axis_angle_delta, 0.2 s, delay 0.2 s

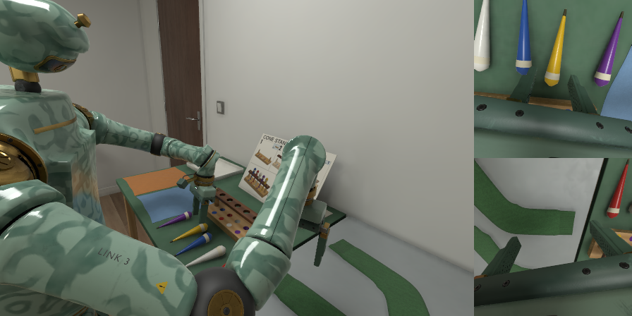R 539 -228 172, -2 0 -100, -56 83 2, 110. L 414 120 71, -17 -3 -99, -16 99 0, 50. Base. Camera 264 -565 520, 37 87 -32, 92 -38 2

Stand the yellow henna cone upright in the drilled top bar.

right position: 0.0 0.0 0.0
left position: 0.1 0.1 -0.6; rotation: 0.00 -0.27 0.96 0.8
base: 0.0 0.0 0.0
